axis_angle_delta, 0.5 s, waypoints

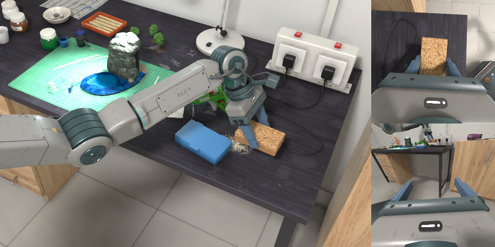R 559 -354 -15, 34 94 -10, 94 -34 3, 110. L 817 376 76, 34 -37 -87, -74 -67 -1, 61. Camera 421 -238 807, 22 68 -70, 96 -30 2

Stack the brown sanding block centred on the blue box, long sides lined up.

right position: 0.0 0.0 0.0; rotation: -0.74 -0.61 -0.28 0.1
left position: -10.3 5.7 0.2; rotation: -0.04 0.05 -1.00 6.7; gripper: 5.1
